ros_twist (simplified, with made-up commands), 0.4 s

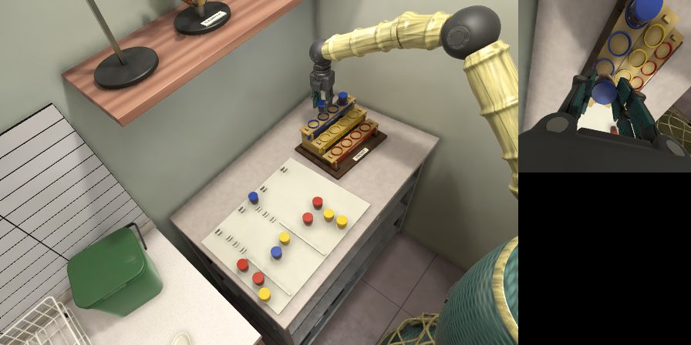R 881 -418 235, 0 0 -100, -99 -11 0, 37. Base. Camera 274 438 1123, 51 -38 -77, -74 -65 -16

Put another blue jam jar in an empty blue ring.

twist: {linear: {x: -0.004, y: -0.162, z: -0.043}, angular: {x: 0.00, y: 0.00, z: 0.00}}
gripper: {position: 0.032}
cmd_vel: {linear: {x: 0.000, y: 0.000}, angular: {z: 0.000}}
